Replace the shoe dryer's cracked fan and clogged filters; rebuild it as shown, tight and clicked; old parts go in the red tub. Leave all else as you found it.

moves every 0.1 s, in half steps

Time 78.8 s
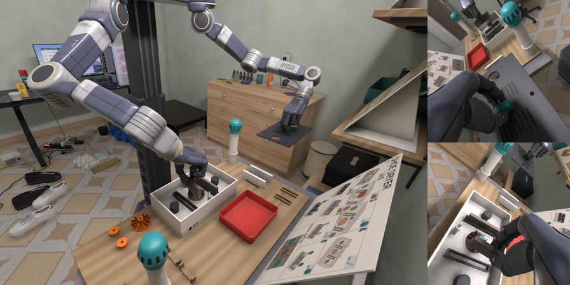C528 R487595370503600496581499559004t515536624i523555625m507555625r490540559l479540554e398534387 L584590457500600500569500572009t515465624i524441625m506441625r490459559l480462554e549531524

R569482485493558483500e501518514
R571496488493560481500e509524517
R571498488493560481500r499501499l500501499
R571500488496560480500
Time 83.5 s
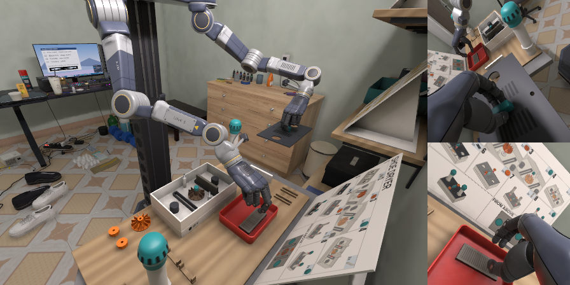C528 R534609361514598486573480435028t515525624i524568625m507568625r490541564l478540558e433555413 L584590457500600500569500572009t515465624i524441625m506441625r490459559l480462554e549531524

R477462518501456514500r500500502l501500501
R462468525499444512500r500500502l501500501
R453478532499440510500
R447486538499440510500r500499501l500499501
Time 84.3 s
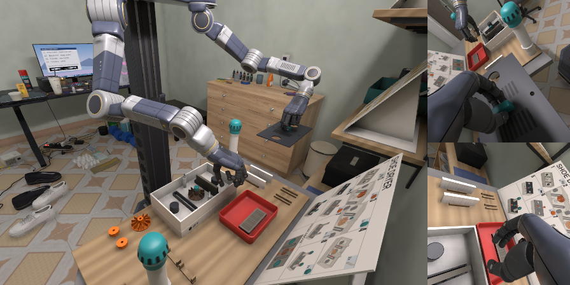C528 R513602377506600494599495515028t515525624i524568625m507568625r490540566l479539559e416555408 L584590457500600500569500572009t515465624i524441625m506441625r490459559l480462554e549531524

R438500543503438510500
R441502541503440508500
R443506542505440508500
R449514534505442508500
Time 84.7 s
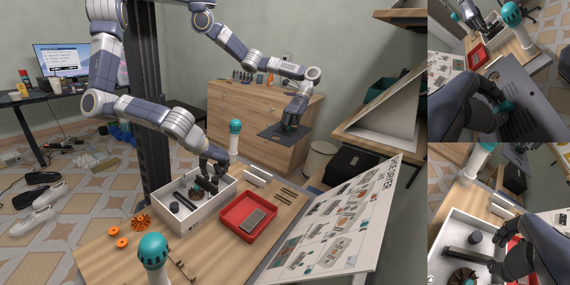C528 R501602386503600498582499557028t515525624i524568625m507568625r490540566l479539559e413554406 L584590457500600500569500572009t515465624i524441625m506441625r490459559l480462554e549531524

R460520527506446506500e508480471
R477514516504466504500
R490504505
hold
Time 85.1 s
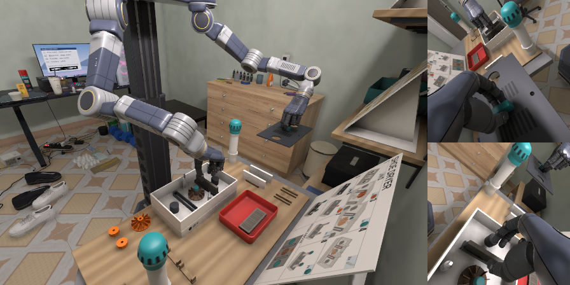C528 R497605389500600500569500572028t515525624i524568625m507568625r490540566l479539559e414551403 L584590456500600500569500572009t515465624i524441625m506441625r490459559l480462554e549531524

hold
R498516502t500503500i500497500m500497500
R500530500t500505500i500496500m500495500
R500532500i500496500m500495500
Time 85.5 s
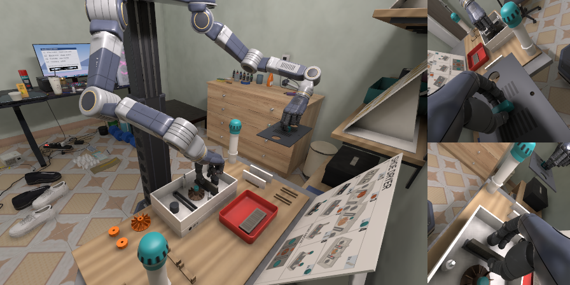C528 R497609388500600500569500572021t515529624i524565625m507565625r490540566l479539559e415552403 L584590457500600500569500572009t515465624i524441625m506441625r490459559l480462554e549531524

R498524500498500500500t500504500i500496500m500495500
R498512502t500504500i500496500m500495500
Rt500504500i500495500m500495500
R498498502500500500500t500504500i500495500m500495500
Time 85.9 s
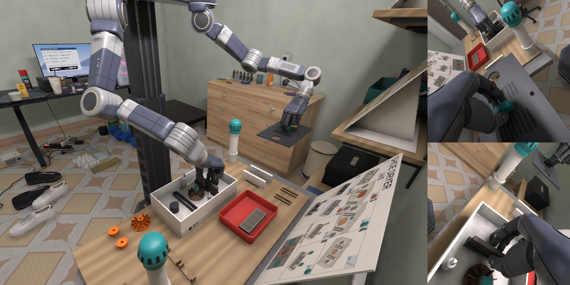C528 R498612389500600500569500572011t515533624i524559625m507558625r490540566l479539559e415552404 L584590457500600500569500572009t515465624i524441625m506441625r490459559l480462554e549531524

Rt500504500i500495500m500495500
Rt500504500i500495500m500495500
Rt500501500i500495500m500499500
Rt500502499i500499499m500499499
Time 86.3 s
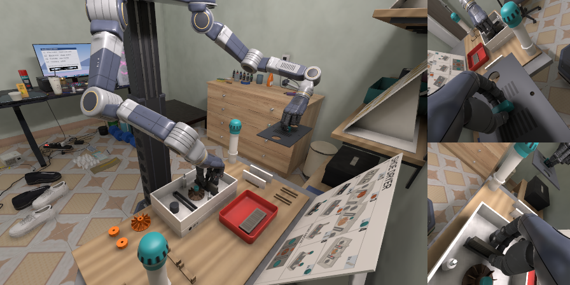C528 R498611389500600500569500572006t515534625i524555626m507555626r490540566l479539559e415552404 L584590457500600500569500572009t515465624i524441625m506441625r490459559l480462554e549531524

Rt501509498i499497499m499496498r500500499l500500499
Rt501515495i498495498m499493497r500500497l501500497
Rt502518494i498492497m499491496
Rr500500497l501501497
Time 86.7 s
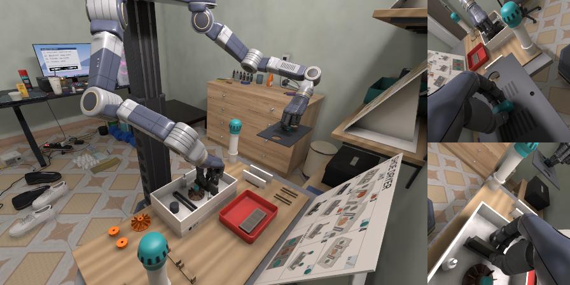C528 R498612389500600500569500572003t515537624i524555625m506555625r490540563l479539557e415552403 L584590457500600500569500572009t515465624i524441625m506441625r490459559l480462554e549531524

R498492502t502517494i498491497m499490496r500500497
R498480502r500500497l501500498
R496452500r500500497l500500498
R500428498500504500500
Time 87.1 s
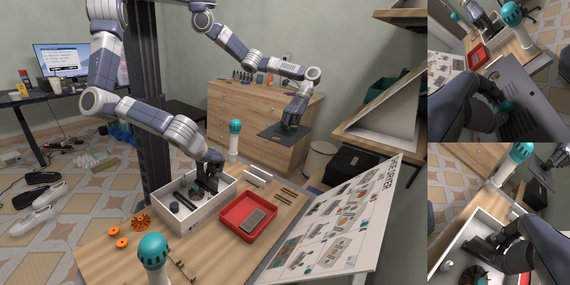C528 R498604388500600500569500572003t515536624i523555626m505554626r490540560l479540554e415552403 L584590457500600500569500572009t515465624i524441625m506441625r490459559l480462554e549531524

R513432489496524496500r500501497l500500498
R528452478493546489500e485508513
R534476475491556485500l500501498
R536492473491558485500t501518493r500501499
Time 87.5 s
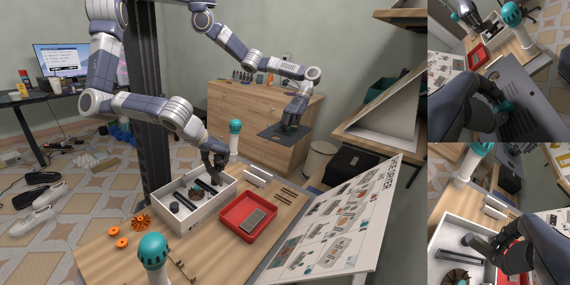C528 R504596384506600494589497545003t515536624i523555626m505554626r490541557l479540552e411553406 L584590457500600500569500572009t515465624i524441625m506441625r490459559l480462554e549531524

R538498473493560483500
R538498473495560482500
R538498473496560480500t501517494r499501499l500501499
R538498473496560478500
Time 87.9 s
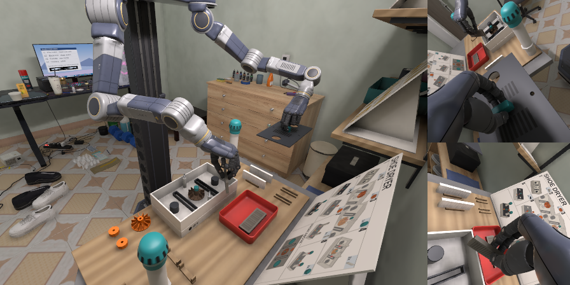C528 R512595378514598487599487507003t515537624i523555626m505554626r490542557l478541551e412559416 L584590457500600500569500572009t515465624i524441625m506441625r490459559l480462554e549531524

R538498473498558478500
R538500473498558476500
R538500471500558476500
R536504473502558474500
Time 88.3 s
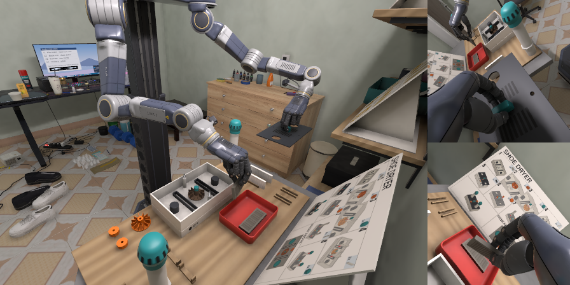C528 R523595370524594478586468460003t515537624i523555626m505554626r490542556l478542551e416561423 L584590457500600500569500572009t515465624i524441625m506441625r490459559l480462554e549531524

R534516475502554474500
R532534478502548476500
R521552488501530484500
R506564498
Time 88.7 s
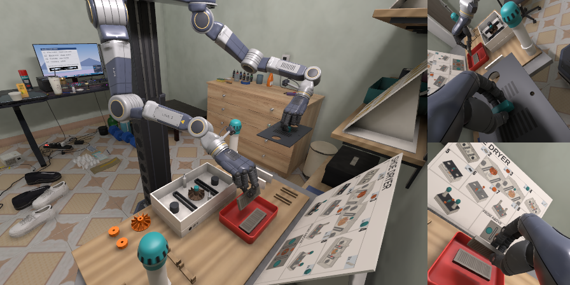C528 R529603366530591472566459437003t515537624i523555626m505554626r490542556l478542551e423562427 L584590457500600500569500572009t515465624i524441625m506441625r490459559l480462554e549531524

R496546500
R496516502
hold
hold
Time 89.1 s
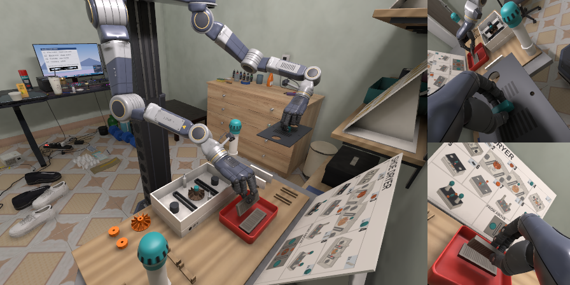C528 R529607366530591472566458437003t515537624i523555626m505554626r490542556l478542551e424562428 L584590457500600500569500572009t515465624i524441625m506441625r490459559l480462554e549531524

R498522500498502500500
R498542498
R498542500
R498532500
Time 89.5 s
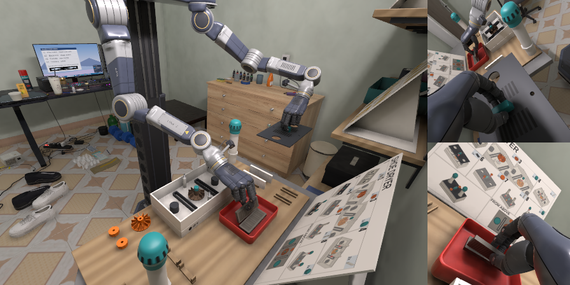C528 R529615365530591471565458437003t515537624i523555626m505554626r490542556l478542551e426562428 L584590457500600500569500572009t515465624i524441625m506441625r490459559l480462554e549531524

R496524502
R496516502
R496508502
R496506500500502500500
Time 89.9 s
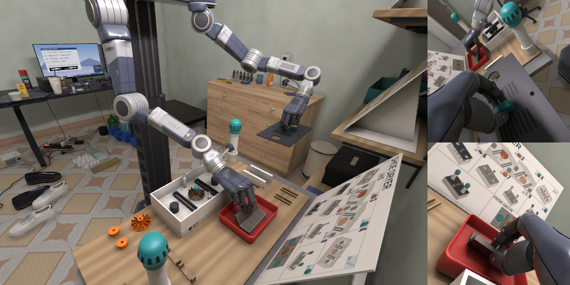C528 R529618366530590470565457437003t515536624i523555626m505554626r490542556l478542551e427562429 L584590457500600500569500572009t515465624i524441625m506441625r490459559l480462554e549531524

hold
hold
Rt500517494i499491496m500492496r500501499
Rt500511496i499494497m500495497r500501500
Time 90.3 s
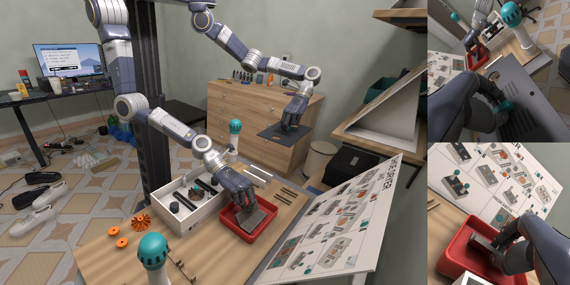C528 R529618366531590470565457437003t515536625i524554625m505554625r490543556l478542550e427562429 L584590457500600500569500572009t515465624i524441625m506441625r490459559l480462554e549531524

R494504502t500503499i499499499m500499499r500500501
R494502504500498500500t500499500i499502501m500501500r500499500
R492496505t500498500i500503501m500502500
R489496507500500500500t500497500i500504500m500503500
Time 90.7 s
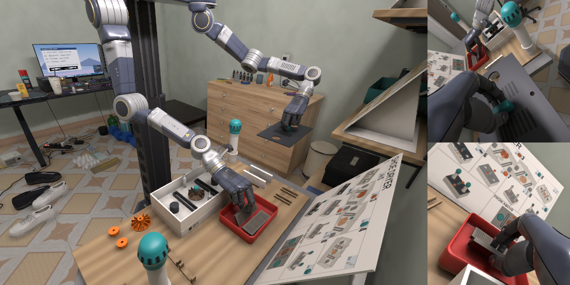C528 R528618366531590470565457437008t514533625i523556626m505556625r490542556l478542550e426562429 L584590457500600500569500572009t515465624i524441625m506441625r490459559l480462554e549531524

R489494507500502500500t500496500i500506500m499507500r500500501l500500501
R492488503502502502500t501488500i500514500m500514500r500498503l501498503
R494476500507502509500t501491500r500499506l500499504
R496470500515500515500m501507500r500499504l501498504
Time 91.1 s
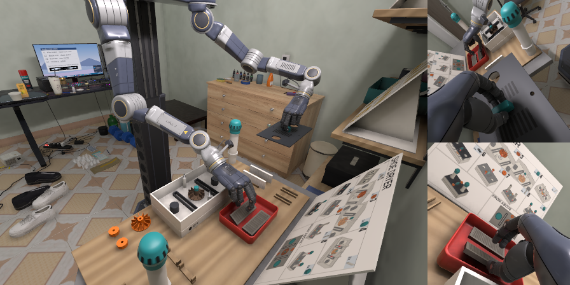C528 R527615367526593473566463435032t515523625i523570626m505569625r490540561l478540554e425562430 L584590457500600500569500572009t515465624i524441625m506441625r490459559l480462554e549531524

R500468502519500518500t500499500i501502500l501499505
R500468502519500518500r500500502
R494466502517496517500r500500502l500500503
R479460506511488515500r500500502
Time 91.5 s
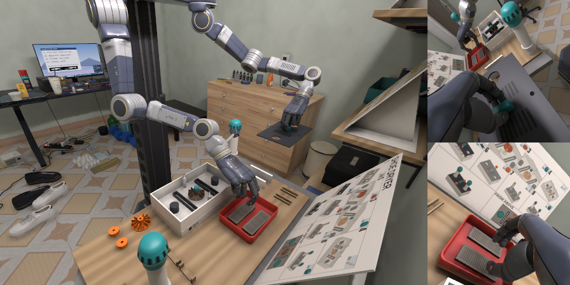C528 R526608368514598486571480433033t515523625i524571626m506570625r490540563l479539558e427560424 L584590457500600500569500572009t515465624i524441625m506441625r490459559l480462554e549531524

R461456511507478513500r500500502
R438466519505472510500r500500502l500500501
R422478524505470510500r500500502
R414490527505470510500
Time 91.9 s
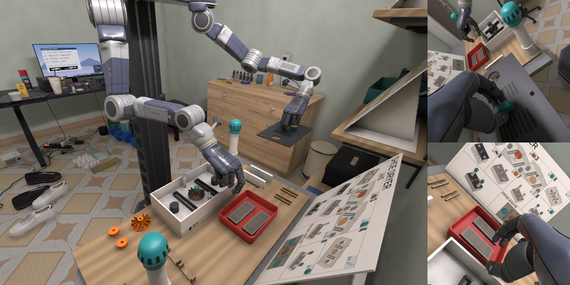C528 R514602372509599491583488446033t515523625i524571626m506570625r490540565l478539559e419562427 L584590457500600500569500572009t515465624i524441625m506441625r490459559l480462554e549531524

R412494525505470508500
R410500525507470509500
R414504523507470511500
R430514521507474509500
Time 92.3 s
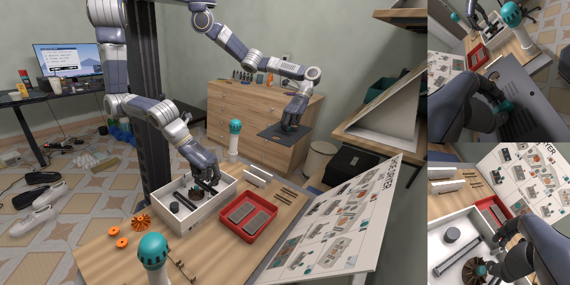C528 R494602378503600497595496468033t515523625i524571626m506570625r490540566l478539560e412564438 L584590457500600500569500572009t515465624i524441625m506441625r490459559l480462554e549531524

R449520514506478506500
R471516506504486504500
R488506501
R496500500
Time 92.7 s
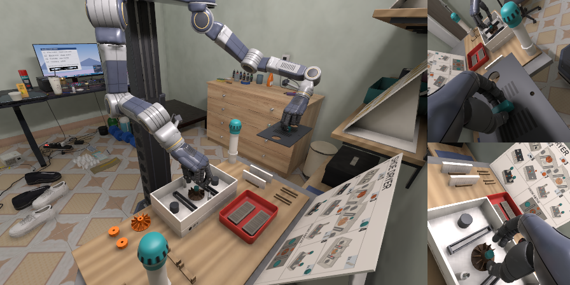C528 R489605380501600500597499476033t515523625i524571626m506570625r490540566l478539560e412565440 L584590457500600500569500572009t515465624i524441625m506441625r490459559l480462554e549531524

hold
R498502500t500506500i500494500m500496500
R498512500500502502500m500495500
R498524500t500506500i500493500m500495500
R498526500t500506500i500493500m500495500
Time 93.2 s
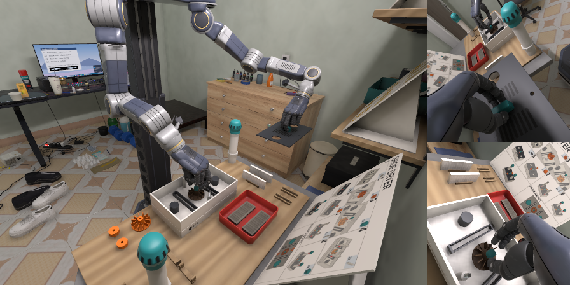C528 R489607379500600500597500475022t515529625i524564626m506565625r490540566l478539560e412565440 L584590457500600500569500572009t515465624i524441625m506441625r490459559l480462554e549531524

R498520502t500505500i500493500m500495500
R498510502500500500500t500506500i500493500m500495500
Rt500506500i500493500m500495500
Rt500500499i499498499m500495499
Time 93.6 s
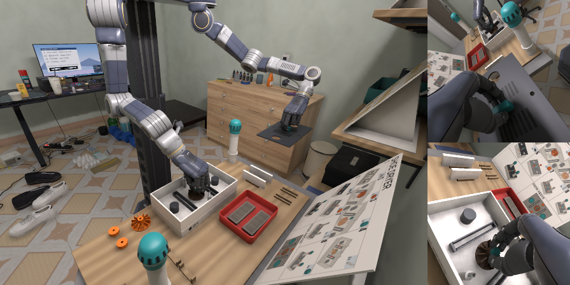C528 R489610380499600500597501475010t515533625i525557627m506559626r490540566l478539560e412565440 L584590457500600500569500572009t515465624i524441625m506441625r490459559l480462554e549531524

Rt500500499m500494500
Rt501511497i498493498m500497498r500500499l501500499
Rt502520494i498488497m500494497r500500497l501500497
Rm500495496
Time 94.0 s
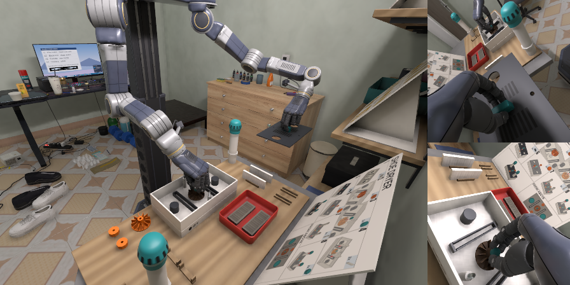C528 R489610380499600500597501475008t515534625i524556626m506557625r490540565l479539558e412565440 L584590457500600500569500572009t515465624i524441625m506441625r490459559l480462554e549531524

Rm500494497r500500497l501500497
Rr500500497l501501497
R498496500
R498494500r500500497l500500498
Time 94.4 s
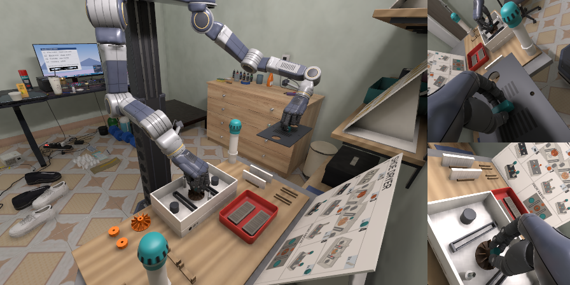C528 R489610380499600500597501475007t515535625i525555626m506558625r490540561l479540555e412565440 L584590457500600500569500572009t515465624i524441625m506441625r490459559l480462554e549531524

R498490500l500500498
R498486500t502520493i497489495m499492496r500501497l500500498
R498482500t502521492i497488495m499491496l500501498
R494482498500502500500t502523491i497488495
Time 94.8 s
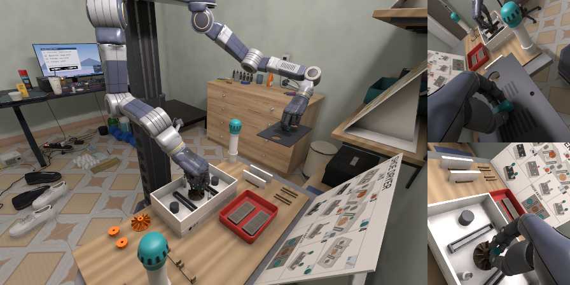C528 R489608379500600500597500475006t515535625i525555626m506558625r490541558l479540552e412565440 L584590456500600500569500572009t515465624i524441625m506441625r490459559l480462554e549531524

R479470484500514500500m500491496r500501499l500501499
R458462469500530500500t503522492m500490495l500501499
R439472455502546500500t503518494i497490497m500491496r499501499
R426486444500556500500t502515495i497492497m500492496r499501499
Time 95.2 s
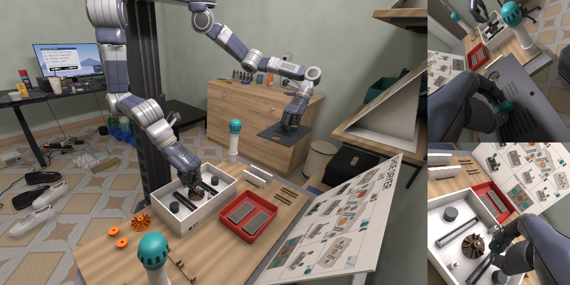C528 R481602373500600500590500455005t515537624i525554626m505558625r490542557l478541551e411565443 L584590457500600500569500572009t515465624i524441625m506441625r490459559l480462554e549531524

R422494440500558500500
R421496438500560500500t502518494i496490496m500491496r500501499
R420500440500560502500t502519493m500490495
R421500438500560502500t503521492i497488495m500489495
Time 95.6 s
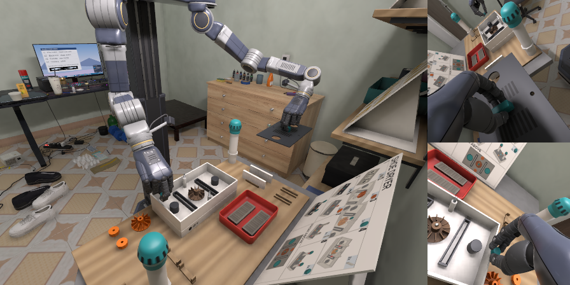C528 R464601360500600501561501421006t515536625i524555626m505558625r490543556l478541551e412565446 L584590457500600500569500572009t515465624i524441625m506441625r490459559l480462554e549531524

R423498438500560500500t503522492
R422496440500560500500
R420496440498560502500
R421498438498560502500
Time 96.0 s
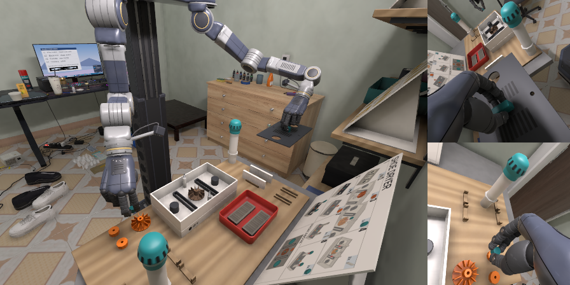C528 R448600346500600501520501402005t515537625i526553626m505558625r490543556l478541551e412565442 L584590457500600500569500572009t515465624i524441625m506441625r490459559l480462554e549531524

R423508438500560500500
R428522442500556500500
R447554460500542502500
R468582477500524502500
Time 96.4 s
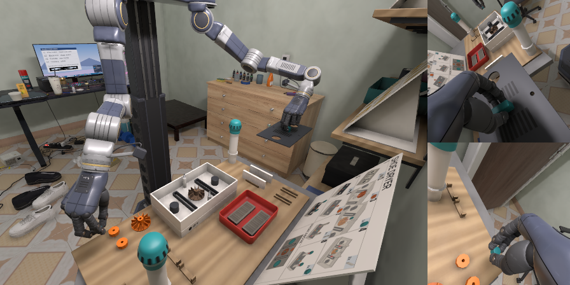C528 R433606334500600501480501402005t515537625i526553626m505559625r490543556l478541551e413564434 L584590456500600500569500572009t515465624i524441625m506441625r490459559l480462554e549531524

R487588493500510500500
R496576500
R500554504498500500500
R500532504
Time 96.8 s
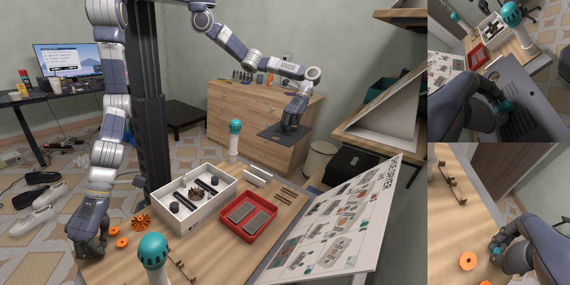C528 R431623332500600501475501403005t515537625i526553626m505559625r490543556l478541551e413564433 L584590456500600500569500572009t515465624i524441625m506441625r490459559l480462554e549531524

R500514502t503518493i496490496
Rt503515495i496492497m500491496
Rt503517493i496491496m500490495
Rt503520493i497490496m500489495
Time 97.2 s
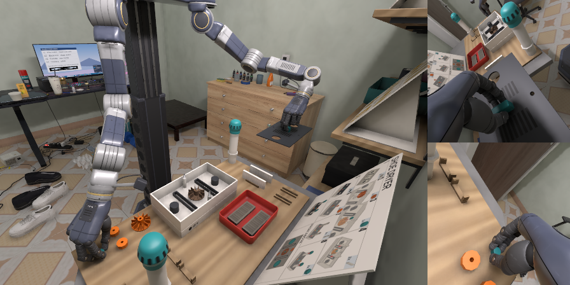C528 R432624333500600500475500403006t515536625i524554626m505558625r490543556l478541551e413564433 L584590457500600500569500572009t515465624i524441625m506441625r490459559l480462554e549531524

Rt503516495i498492497m500492496
Rt501506499i499497499m500497499
Rt500499500i500501500m500501500
Rt500498500i500502500m500502500
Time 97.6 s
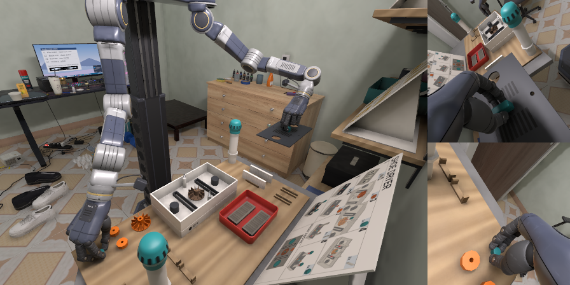C528 R431624332500600500475500403007t515535625i525555626m505559626r490543556l478541551e413564433 L584590457500600500569500572009t515465624i524441625m506441625r490459559l480462554e549531524

R498498502t500497500i500503500m500503500
R498490502t500496500i500504500m500504500
R498474502t500489499i499515499m500512499r500498504l500500503
R498446502t501483500i500521500m501519500r500499504l500499503
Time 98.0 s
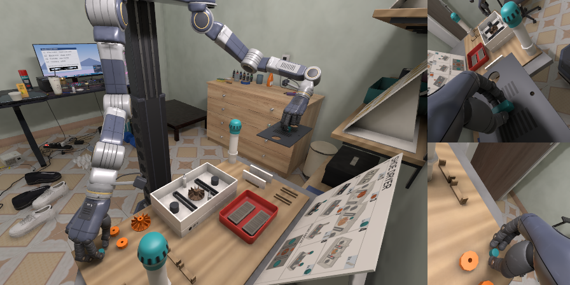C528 R431622332500600501475501403020t514529625i524561626m505566625r490542557l478541551e413564433 L584590456500600500569500572009t515465624i524441625m506441625r490459559l480462554e549531524

R500424502t501478500i499525500m501523500r500498507l501498506
R502408504500498500500t500479500i500522500m501520500l500499503
R509408509500492500500m500511500r500500503
R534436529500472500500m500504500r500500502l500500502
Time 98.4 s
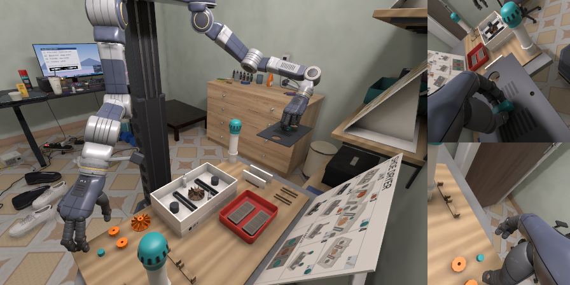C528 R432603333500600500478500402072t515504625i524590626m506591625r490540563l478540556e413564433 L584590457500600500569500572009t515465624i524441625m506441625r490459559l480462554e549531524

R558468551502452500500i500501500r500500502
R569488562502444500500r500500502
R573496562500442500500l501500501
R573498562500440498500r500500501l501500501
